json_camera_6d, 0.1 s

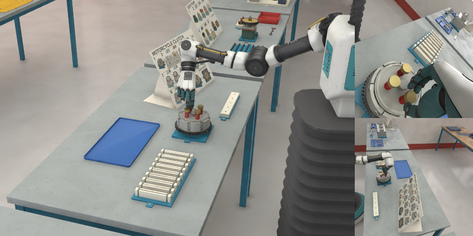R 57 -64 2104, -1 88 47, -8 47 -88, 25, tips 15 26 124, 24 67 126, 6 67 125, -10 40 66, -21 39 60. Base. Camera 1054, 1 -88 -47
{"arm": {"position": [0.057, -0.064, 2.104], "rotation": [0.997, 0.048, -0.066, -0.081, 0.469, -0.880], "gripper": 0.025, "thumb": [0.015, 0.026, 0.124], "index": [0.024, 0.067, 0.126], "middle": [0.006, 0.067, 0.125], "ring": [-0.010, 0.040, 0.066], "little": [-0.021, 0.039, 0.060]}, "base": [0.000, 0.000, 0.000]}

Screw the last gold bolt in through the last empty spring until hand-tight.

{"arm": {"position": [0.056, -0.064, 2.103], "rotation": [0.996, 0.051, -0.074, -0.090, 0.468, -0.879], "gripper": 0.019, "thumb": [0.015, 0.031, 0.124], "index": [0.024, 0.061, 0.126], "middle": [0.006, 0.062, 0.125], "ring": [-0.010, 0.040, 0.066], "little": [-0.021, 0.039, 0.059]}, "base": [0.000, 0.000, 0.000]}
